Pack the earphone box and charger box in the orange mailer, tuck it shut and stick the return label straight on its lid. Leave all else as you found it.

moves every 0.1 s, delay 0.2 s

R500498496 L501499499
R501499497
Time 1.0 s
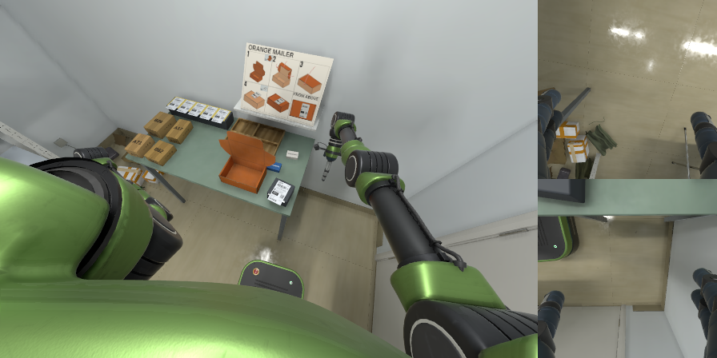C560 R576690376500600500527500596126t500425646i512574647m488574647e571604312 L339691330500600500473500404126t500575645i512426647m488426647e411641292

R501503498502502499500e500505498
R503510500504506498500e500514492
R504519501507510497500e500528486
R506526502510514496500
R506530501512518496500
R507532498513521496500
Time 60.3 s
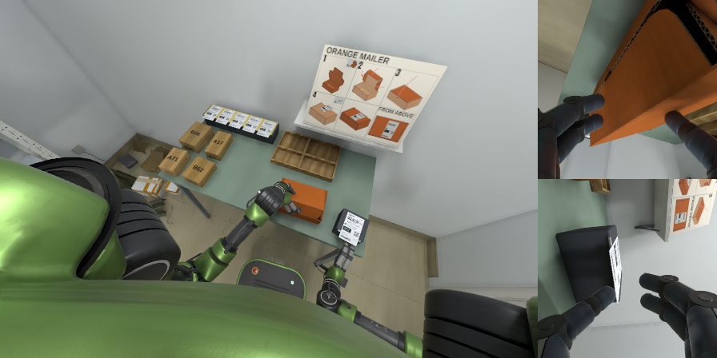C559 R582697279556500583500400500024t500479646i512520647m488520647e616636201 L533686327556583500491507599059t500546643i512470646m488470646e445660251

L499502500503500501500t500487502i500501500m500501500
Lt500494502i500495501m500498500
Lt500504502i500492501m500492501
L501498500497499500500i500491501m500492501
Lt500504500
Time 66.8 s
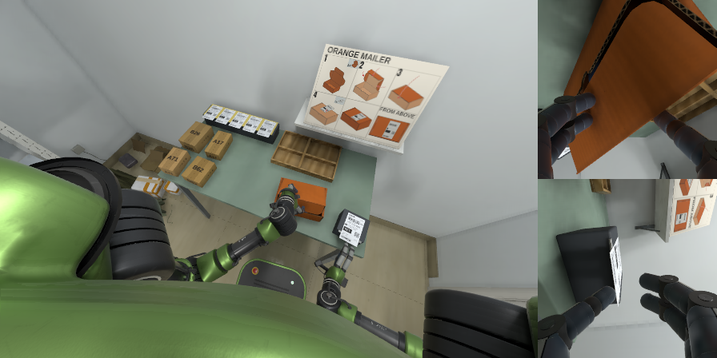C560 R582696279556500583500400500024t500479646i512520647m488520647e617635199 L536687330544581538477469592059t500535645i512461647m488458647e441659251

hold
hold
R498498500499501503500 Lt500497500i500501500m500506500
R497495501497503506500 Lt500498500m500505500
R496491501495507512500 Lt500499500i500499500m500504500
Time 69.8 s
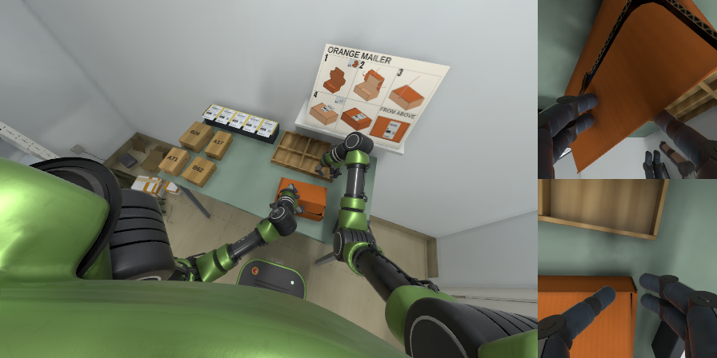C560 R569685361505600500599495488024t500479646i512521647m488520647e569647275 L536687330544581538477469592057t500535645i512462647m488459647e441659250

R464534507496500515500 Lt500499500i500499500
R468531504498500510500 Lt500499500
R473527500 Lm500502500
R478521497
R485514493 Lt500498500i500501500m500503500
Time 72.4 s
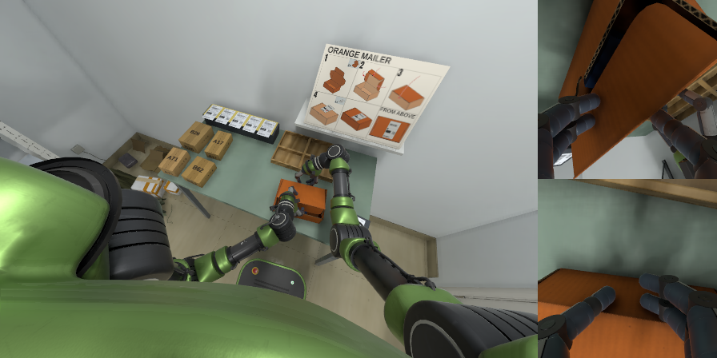C560 R549703360484599493598515489024t500479646i512521647m488520647e565647275 L536689328544580542479464591053t500532645i512465646m488460646e439659250

L500501499499499499500t500495500
L500501499i500501500
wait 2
Rm500497499 L499502498497499500500t500496499m500505500
L498503496494498499500t500499500m500502500
L497503495489498499500t500501500i500499500m500499500
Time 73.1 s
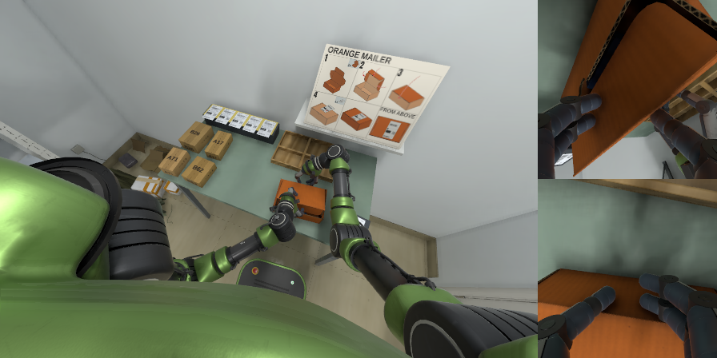C560 R549703359484598493598515489024t500479646i512521647m488520647e566647275 L536690328544580541478465591052t500532645i512466646m488460646e439659250

L495504495485497498500
L493504495481498497500t500501500i500498500m500499500
R500499499m500499500 L492505496479498496500t500499500i500501500m500501500
R502497501 L493504496478499496500t500495500i500503500m500504500
R504495503m500502501 L495504495478500495500t500493499i500505500m500506500
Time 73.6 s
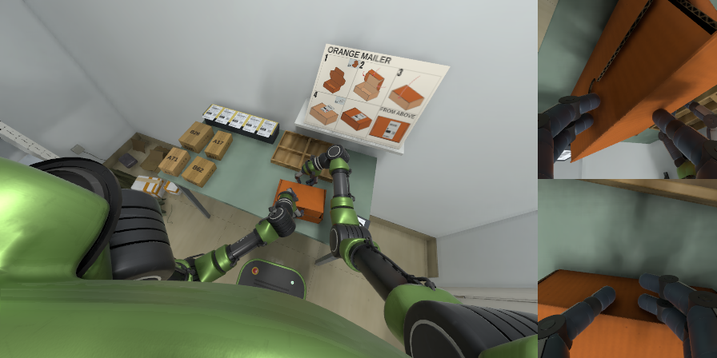C560 R549703359484598493598515489023t500479646i512521647m488517646e565647275 L534691326546585527475483595056t500535645i512464646m488458646e441659249

R510489505m500503501 L496505495478500495500t500492499i500505500m500506500
R516483506 L497506495479500494500t500503500i500499500m500505500
R523476503501500498500 L498506497480500494500t500506501
R528472499502500496500 L499505498481500494500t500508501
R533470492505501491500 L499504499485500495500t500506501
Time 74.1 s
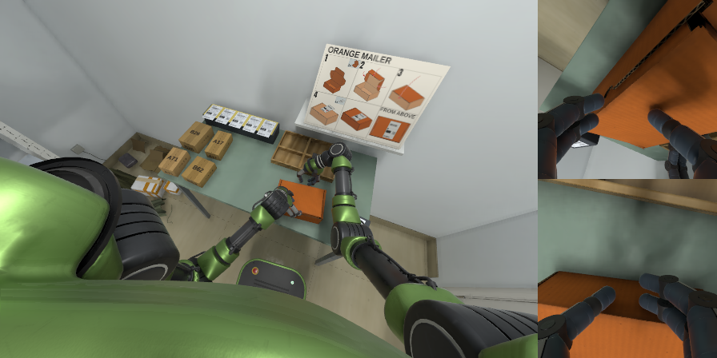C560 R553699361484598493598515488024t500479646i512521647m488520647e567645277 L533693323552585499475516595048t500531645i512468646m488464647e446660250

R535471488508502487500 L499503499489499496500t500505501
R537476482512503482500
R538481476514505479500 L500502498497500499500
R538488469516506477500 L500494498
R538492462517507476500 L499486499t500498500i500504500m500504500
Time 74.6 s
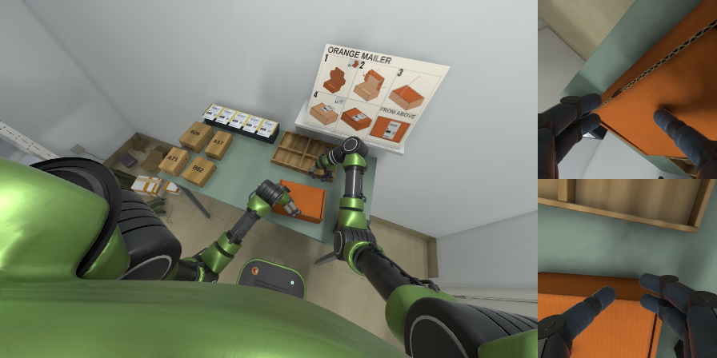C560 R568688357501600504599500487024t500479646i512521647m488520647e568651267 L533694323558580485476534591053t500536645i512466646m488465647e449660252

R536497453517507474500 L499484507502502498500t500495500m500505500
R534499445518506472500 L498487517506505496500t500491499i500508500m500509500
R528500437517504471500 L495490532512510493500t500488500i500511501m500512500
R523499431515501469500 L493490546517514491500t500488500i500511500m500512500
R515497428512498469500 L491489555520517489500t500488500i500511500m500511500
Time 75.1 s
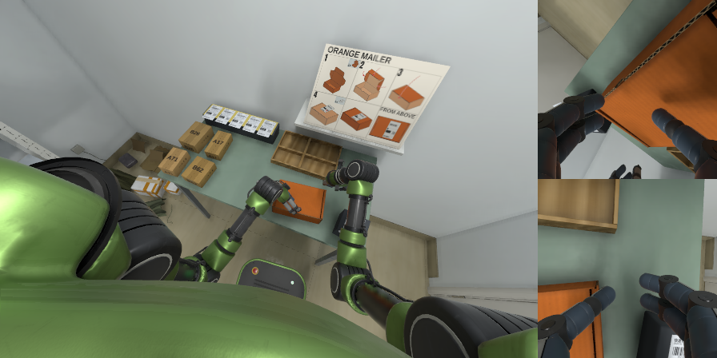C560 R585685337542586529590466472024t500479646i512521647m488520647e562660236 L532689328560579485483531594039t500529645i512473646m488473647e450660253

R509496427509494468500 L491490557521517488500t500496499i500503499m500503499
R501496427505489467500 L492491548518514490500t500489496i500509497m500509497
R494498428501484467500 L494493535514509492500t500498500i500501500m500501500
R488500432497480467500 L497496519508505496500t500490497i500507498m500508498
R485504437495477468500 L499498508504502498500t500502502i500499502m500499502
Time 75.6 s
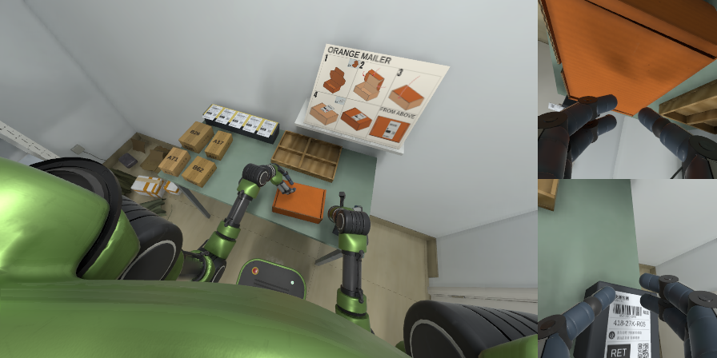C560 R590683306571554545568431475024t500479646i512521647m488520647e559653191 L529685350569572491508506600013t500515643i512485645m488485645e455660260

R485508446494476470500 Lt500496499i500503499m500503499
R488511454493477473500 Lt500490496i500508497m500508497
R492512464494480475500 L500500499t500503501i500499501m500498501
R494512472496482477500
R497511480499484478500
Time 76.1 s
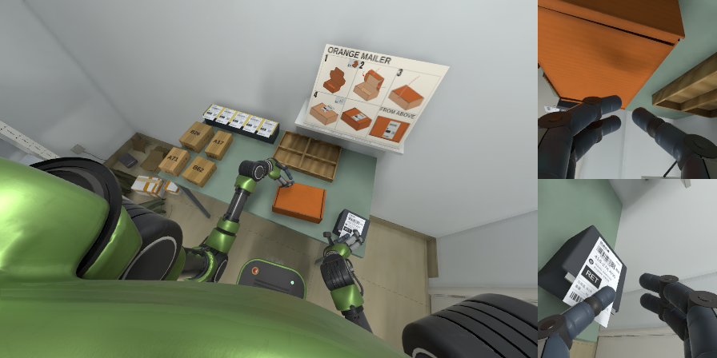C559 R584686284570527566537407500024t500479646i512521647m488520647e586636171 L529685353570571492510502600001t500508642i512490644m488491644e455660262

R498509486501486479500
R500508492504488481500 Lt500501501
R500509495505490484500
R500513497505493489500
R499517498504496493500
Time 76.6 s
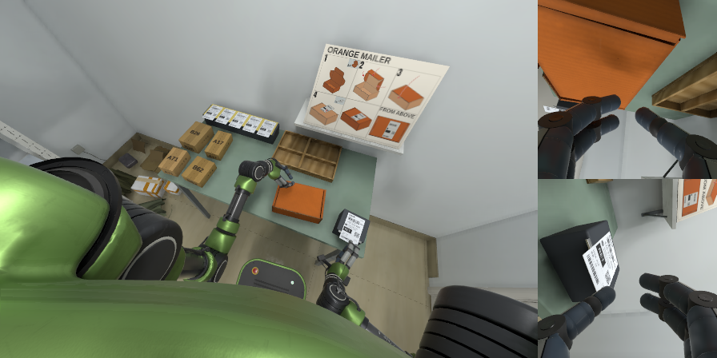C560 R583689279560508579509400504024t500479646i512521647m488520647e615632190 L529685353570571492509502600015t500517645i512485647m488485647e455660261

R498518499502498496500
R499515499
R498509499
hold
hold
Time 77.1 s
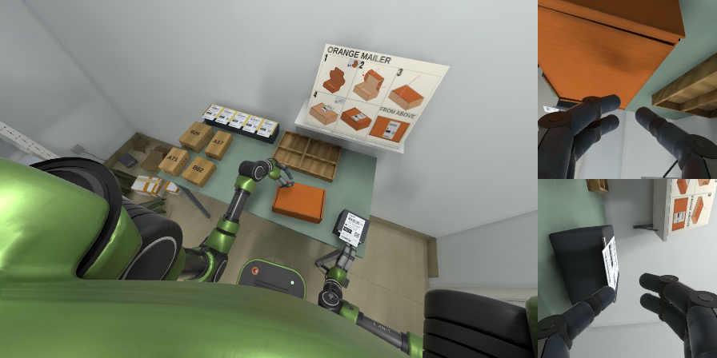C560 R583696278556499583500400500024t500479646i512521647m488520647e618635199 L529685352570571492509502600015t500517646i512485647m488485647e455660261

hold
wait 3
L500499498
hold
hold
hold
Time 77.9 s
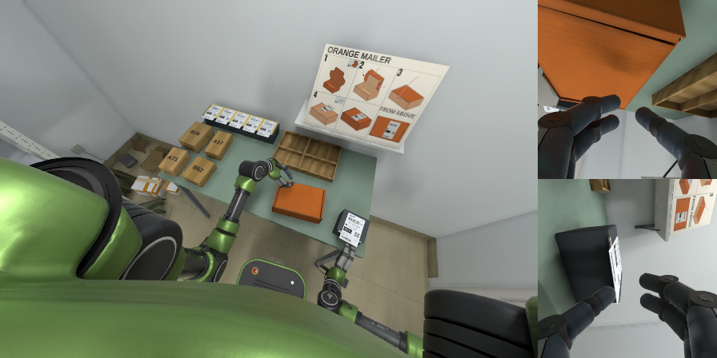C560 R583696278556500583500400500024t500479646i512521647m488520647e618635200 L529685352570571492509502600015t500517646i512485647m488485647e455660261

R501502501
R502505504
R505508507
R506509510
R508507512500500500500
R508504514t500503500i500497500m500497500
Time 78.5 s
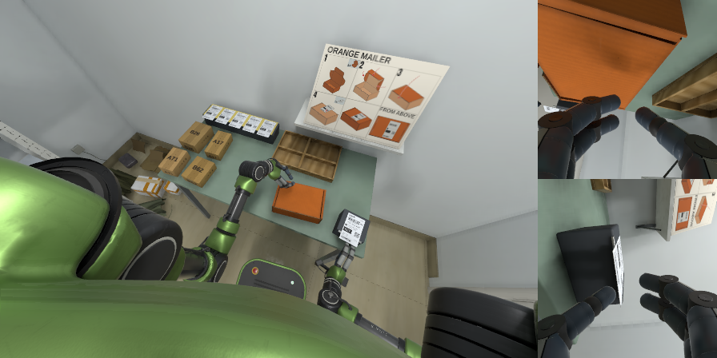C560 R584698280557500582500400500024t500479646i512521647m488520647e607636185 L529685352570571492510502600015t500517646i512485647m488485647e455660261

R507500513t500505500i500495500m500495500
R506499510t500505500i500495500m500494500
R504499506t500505500i500495500m500494500
Rt500505500i500495500m500494500
Rt500505500i500495500m500494500
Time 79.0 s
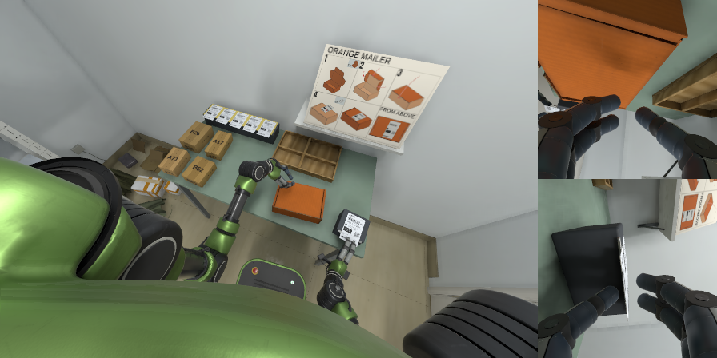C560 R588700285557500582500400500015t500484646i512516647m488515647e580638170 L529685352570571492510502600015t500517646i512485647m488485647e456660261

Rt500505500i500495500m500494500
Rt500505500i500495500m500494500
Rt500505500i500495500m500494500
Rt500505500i500495500
Rt500502499i500499499m500497499
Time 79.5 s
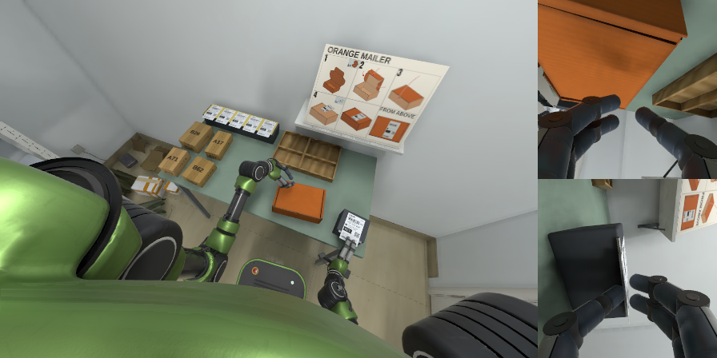C560 R588700286556500583500400500001t500491646i512510647m488507647e579638169 L529685352570571492510502600015t500517646i512485647m488485647e455660261

R499497500t500506497i500496498m500494497
R499493500t500511494i500493496m500490495
R499486500t500513493i500492496m500489494
R500479500i500492497m500489495
R500471500i500492497m500489495
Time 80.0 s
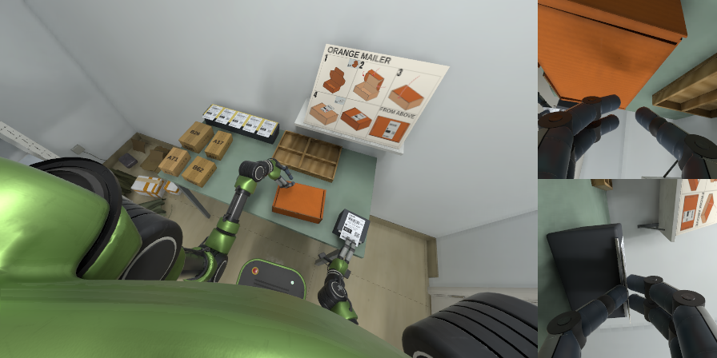C560 R588699286556500583500400500000t500493645i512506646m488506647e579637169 L529685352570571492510502600015t500517646i512485647m488485647e455660261

R500466502t500511495
R495465508500499500500
R489469515500498500500
R476478525501496500500
R464487533501494500500
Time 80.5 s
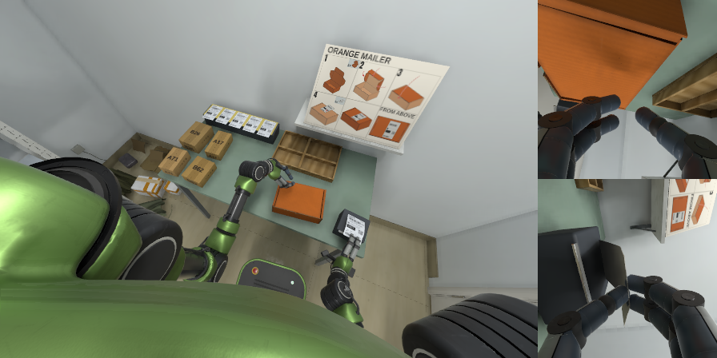C560 R587686288556501583500400500000t500494645i512506646m488506647e580635166 L529685352570571492510502600015t500517646i512485647m488485647e455660261

R454495539501493500500
R449499541500492500500 L499500500
R446501541500492500500
R445502540500491500500
R446502540500492500500
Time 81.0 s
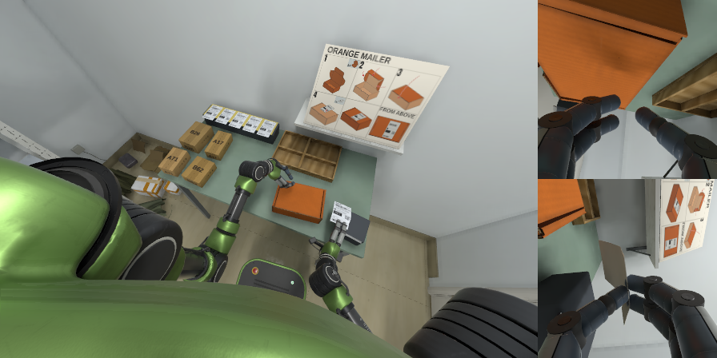C560 R570682303548500588500400500000t500494645i512506646m488506647e588645185 L529685352570571492509502600015t500517646i512485647m488485647e455660261

R447502539500492500500
R453505535499493500500
R461510528499493500500
R474515517497495501500
R485519506495497502500
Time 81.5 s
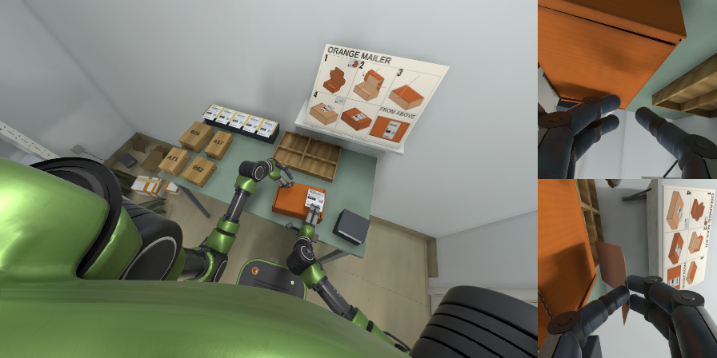C560 R548684320538500593500400500000t500494645i512506646m488506647e580655203 L529685352570571492509502600015t500517646i512485647m488485647e455660261

R492517498491499503500
R496514494487499504500
R498509494486499503500
R499506495488500503500
R499503497493500502500
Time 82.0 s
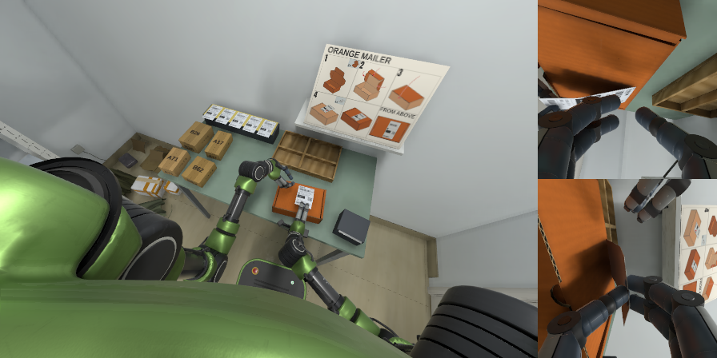C560 R542691322534514593504401513000t500494645i512506646m488506647e578656206 L529685352570571492510502600015t500517646i512485647m488485647e455660261

hold
hold
hold
hold
hold
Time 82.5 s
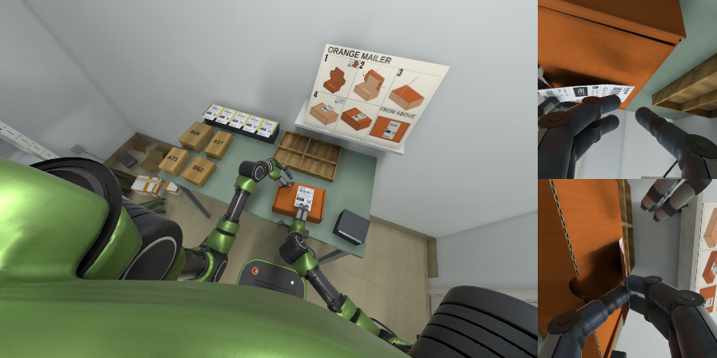C560 R542692321534520592506402520000t500494645i512506646m488506647e577656206 L529685352570571492510502600015t500517646i512485647m488485647e455660261

R500499498
R501499498
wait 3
R500500499497500501500 L503501496
R500501500494499502500 L507503493
R500502500490499503500 L512506489
